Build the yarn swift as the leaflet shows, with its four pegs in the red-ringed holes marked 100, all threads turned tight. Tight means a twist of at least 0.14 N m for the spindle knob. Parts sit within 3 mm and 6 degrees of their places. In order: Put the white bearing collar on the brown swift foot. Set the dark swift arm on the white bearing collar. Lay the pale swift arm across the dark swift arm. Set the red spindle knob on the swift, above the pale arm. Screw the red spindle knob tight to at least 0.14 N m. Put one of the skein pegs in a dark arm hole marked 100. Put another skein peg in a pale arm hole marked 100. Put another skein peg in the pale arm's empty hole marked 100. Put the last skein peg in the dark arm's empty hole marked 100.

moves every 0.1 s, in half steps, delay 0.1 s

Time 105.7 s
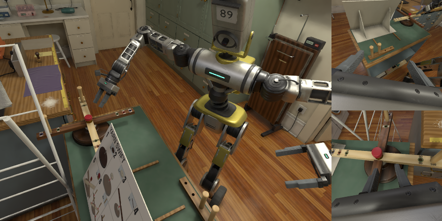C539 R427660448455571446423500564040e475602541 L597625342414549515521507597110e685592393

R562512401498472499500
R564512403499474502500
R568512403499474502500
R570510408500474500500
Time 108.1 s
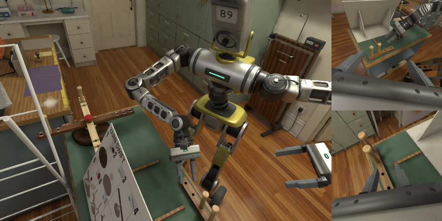C539 R535668352518570430403500476040e477627443 L597625342414549515521507597110e685592393

R541502471498492499500
R518500486500496500500
hold
hold
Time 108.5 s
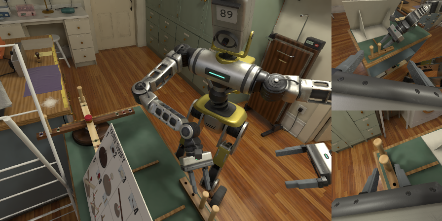C539 R545668345522569431405500469040e484627436 L597626342414549515521507597110e685592393

hold
hold
R503510490
R505520481
R509530472
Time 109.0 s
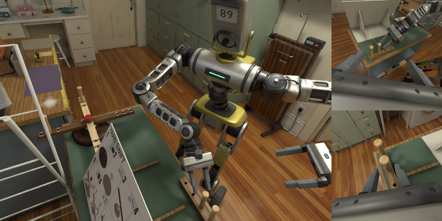C539 R545669344522569431405500469040e485627436 L597625342414549515521507597110e685592393

R509534469
R511530473
R508520481
R503510490
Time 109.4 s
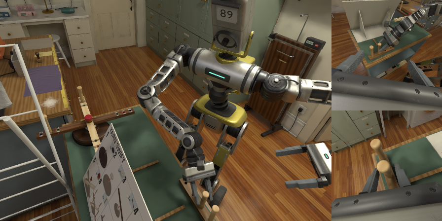C539 R547675338522569431405500469040e491630432 L597626342414549515521507597110e685592393

hold
hold
R500500500
R500500500500500500460
hold
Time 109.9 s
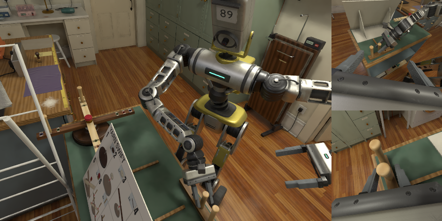C539 R547676337522569431405500469040e492630432 L597625342414549515521507597110e685592393

hold
hold
hold
hold
R500486500
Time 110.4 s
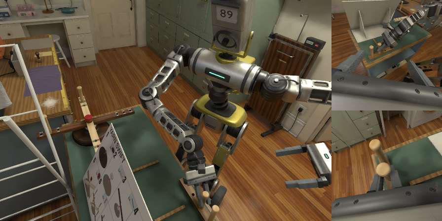C539 R547676337522569431405500469017e492630432 L597625342414549515521507597110e685592393

R500470500
R500458500
R496454502
R483452512501504498500
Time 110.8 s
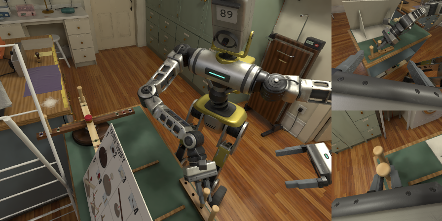C539 R547670337522569431405500469017e491628431 L597625342414549515521507597110e685592393

R466454524500510500500e464474517
R442464541500516500500e448482533
R424474552500522500500e439490549
R412484560500526500500e440498557
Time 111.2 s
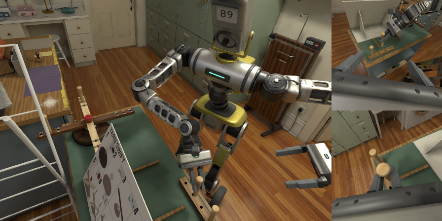C539 R538661343516569430403500477017e484623435 L597626342414549515521507597110e685592393

R409488561500526500500e443500562
R408492562500526500500e445496566
R406494561500526500500
R405494560500526500500
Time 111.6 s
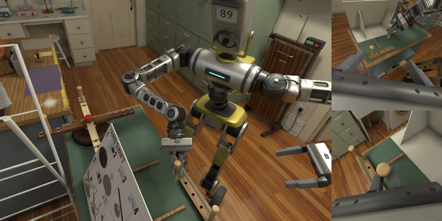C539 R516658358501569427400500499017e468622452 L597626342414549515521507597110e685592393

R403494559501526498500
R401494555502524501500
R401494552502524501500e469486572
R401494552500524500500e473482573
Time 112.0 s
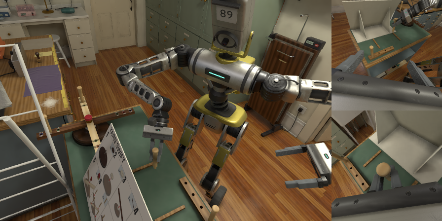C539 R498657369489569428401500515017e462622464 L597625342414549515521507597110e685592393

R400492549500524500500
R397492547500522500500
R397494544502520501500
R395496543502520501500
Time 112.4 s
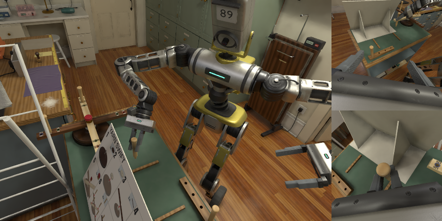C539 R474655380476569432405500533017e457618483 L597625342414549515521507597110e685592393

R397494541500520500500
R400494536500520500500e497486546
R410494531500518500500e498484534
R431496522500514500500e499488527
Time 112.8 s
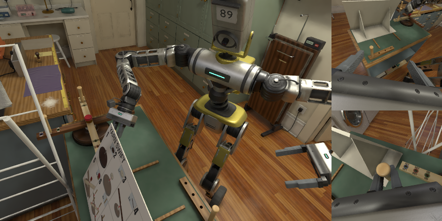C539 R453654388467569436411500546017e456616494 L597626342414549515521507597110e685592393

R453496514500508500500
R478498506
R492498501
R500500500499502502500
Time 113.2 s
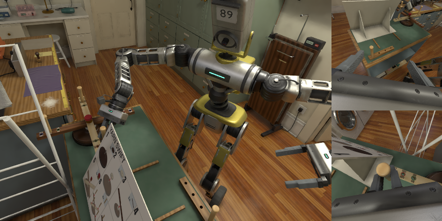C539 R447654390465569437413500549017e456615496 L597625342414549515521507597110e685592393

hold
R501500498500500500500
hold
hold
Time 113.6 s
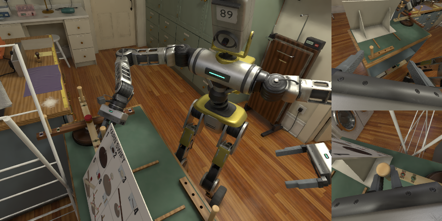C539 R447654390464569437413500549017e456615496 L597625342414549515521507597110e685592393

R483500505
R466502511
R452502516
R451502517
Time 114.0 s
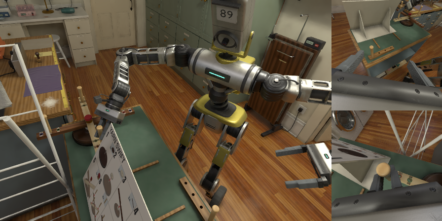C539 R441654392464569437413500549017e456614498 L597625342414549515521507597110e685592393

R465508513
R483518505
R494522501
R498520499
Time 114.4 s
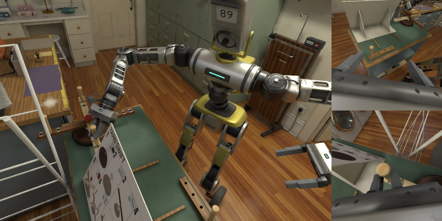C539 R436656393464569437413500549017e456615500 L597625342414549515521507597110e685592393

R500522500
R502526501
R502528501
R502530501
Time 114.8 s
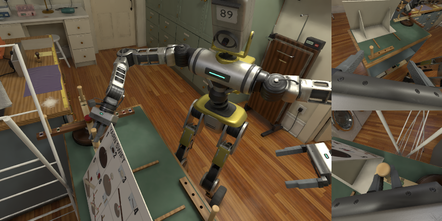C539 R436661393464569437413500549017e457616500 L597625342414549515521507597110e685592393

hold
R502514501
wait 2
R500506500
R500498500501500498523
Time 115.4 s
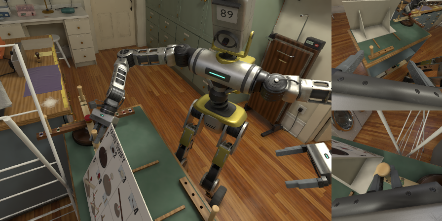C539 R436662393464568437413499549017e457617500 L597626342414549515521507597110e685592393

R500498500
hold
hold
R502496501
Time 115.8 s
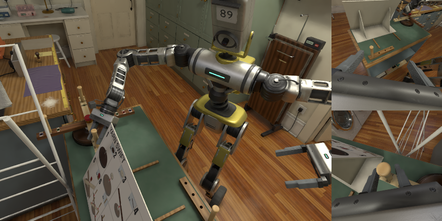C539 R436662393464569437413500549040e457617500 L597625342414549515521507597110e685592393

R509492515
R518488529
R527484544
R534482547
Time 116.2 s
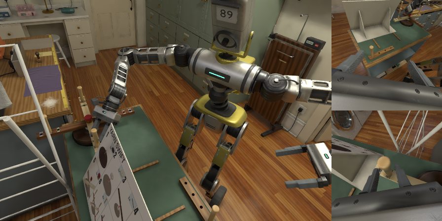C539 R438660397464569437413500549040e457616503 L597625342414549515521507597110e685592393

R547486531500496500500e505486532
R561494507500490500500e501490508
R579502478500486500500
R593508459500484500500
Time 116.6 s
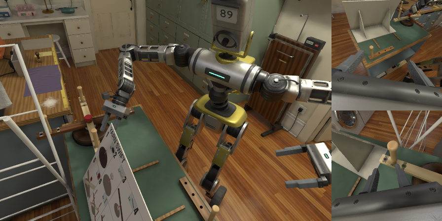C539 R449658402467568435411500545040e458614510 L597625342414549515521507597110e685592393

R600512447500482500500
R597512441500480500500
R597512439500480500500e496520424
R597512439498480499500e502518420
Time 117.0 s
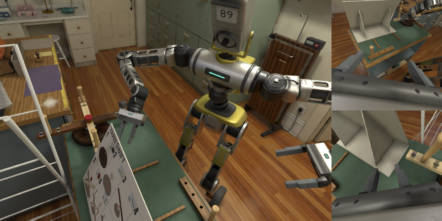C539 R470660391476568431406500533040e457619498 L597625342414549515521507597110e685592393

R595510437497480500500
R595512437498478499500
R595512437500478500500
R595510437499478502500e523516416
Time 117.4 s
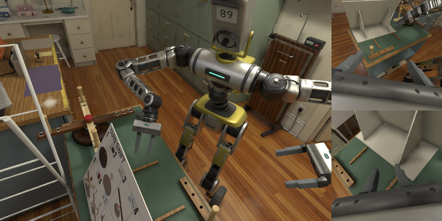C539 R490663377487568428402500518040e458623480 L597625342414549515521507597110e685592393

R595508437497478500500e529514418
R593508436498478499500e533510419
R593510436498478499500e540510420
R593508433498478499500e545510423
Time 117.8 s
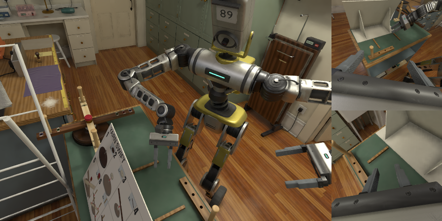C539 R513665362500567426400500500040e467627458 L597625342414549515521507597110e685592393

R593508433498476499500e548506426
R590508434497476500500e554504428
R589508432497476500500e557498430
R589506432498476499500
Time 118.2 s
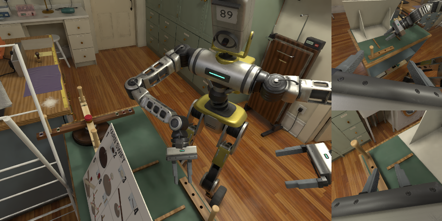C539 R530666349511566426401500485040e475628446 L597625342414549515521507597110e685592393

R585508434500478500500
R577506438500480500500
R557504453498484499500
R538502468498488499500
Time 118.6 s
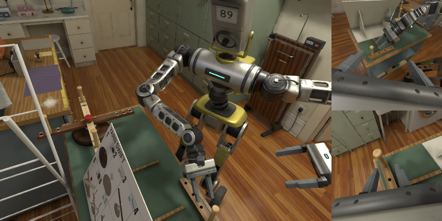C539 R549668335524566429405500468040e491627431 L597626342414549515521507597110e685592393

R515500484
hold
R498500499
hold
